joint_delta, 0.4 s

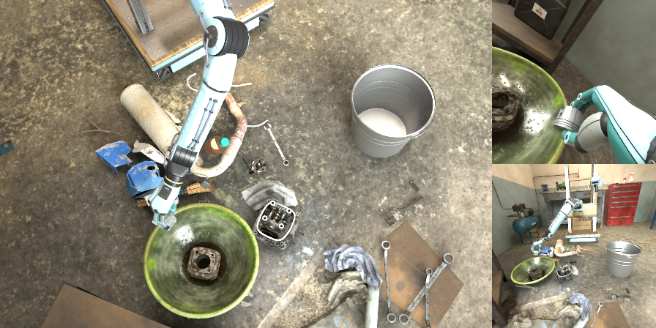R joints 6 84 -39 80 34 -14 31, 926 -511 188, 15 -25 -96, 39 -87 29, 25, tips 15 25 124, 24 65 125, 6 65 124, -10 42 56, -22 42 50. Torso joints 153. Camera 1503 -501 1799, -34 17 -92, 54 84 -4

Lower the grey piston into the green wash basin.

R644519640314257486439485t501518495i499493498m499492497r500500500l500500500
